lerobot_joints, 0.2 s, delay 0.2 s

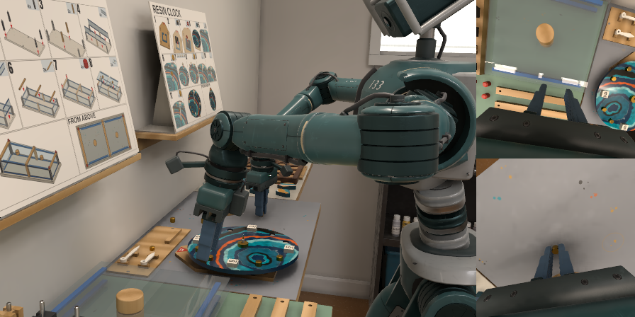R joints 91 51 -117 111 -100 66 -103, 403 -231 18, 0 -1 -100, 25 97 -1, 13. L joints 120 82 -124 125 -98 75 43, 384 347 141, 20 -1 -98, -1 -100 0, 35. Torso joints 443. Base. Camera 149 1116 482, 23 -95 -22, -97 -24 2
{"right_j1.pos": 91.0, "right_j2.pos": 51.4, "right_j3.pos": -116.9, "right_j4.pos": 111.4, "right_j5.pos": -99.7, "right_j6.pos": 65.9, "right_j7.pos": -103.5, "right_grip.pos": 12, "left_j1.pos": 119.6, "left_j2.pos": 82.1, "left_j3.pos": -124.3, "left_j4.pos": 125.5, "left_j5.pos": -97.5, "left_j6.pos": 74.9, "left_j7.pos": 43.0, "left_grip.pos": 32, "t1.pos": 442.8, "forward.pos": 0.0, "left.pos": 0.0, "turn_left.pos": 0.0}

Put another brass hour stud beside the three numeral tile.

{"right_j1.pos": 92.2, "right_j2.pos": 51.9, "right_j3.pos": -116.3, "right_j4.pos": 112.3, "right_j5.pos": -98.7, "right_j6.pos": 67.1, "right_j7.pos": -103.5, "right_grip.pos": 0, "left_j1.pos": 119.6, "left_j2.pos": 82.1, "left_j3.pos": -124.3, "left_j4.pos": 125.5, "left_j5.pos": -97.5, "left_j6.pos": 74.9, "left_j7.pos": 43.0, "left_grip.pos": 32, "t1.pos": 442.8, "forward.pos": -0.1, "left.pos": -0.1, "turn_left.pos": 0.0}
